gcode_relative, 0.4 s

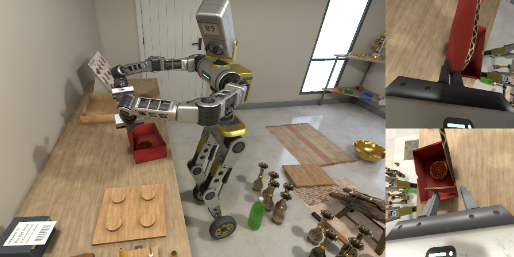R 525 -60 176, -5 57 -82, 100 5 -3, 50. L 528 149 187, -1 -57 -82, -100 -4 3, 5. Base. Camera 556 1011 706, -30 -80 -53, -94 33 3

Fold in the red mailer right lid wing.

T1 G91 G1 X-36.8 Y2.3 Z-13.1 A0.7 B-20.3 C0.0 S50.4
T2 G91 G1 X-38.1 Y-1.1 Z-8.6 A1.2 B-20.2 C0.0 S0.0
